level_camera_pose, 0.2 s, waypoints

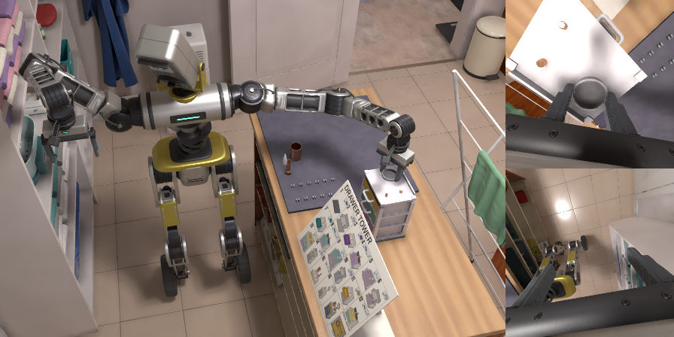R -509 1090 1083, 0 100 0, -98 0 -20, 110. L 445 1329 1229, 1 100 1, -67 0 74, 50. Base. Camera 1547, -1 73 69, 100 1 0
R373772521500600500402500480110 L611832557501600501433500574050 B500500500

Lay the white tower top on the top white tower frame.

L611833557500600500433500574040
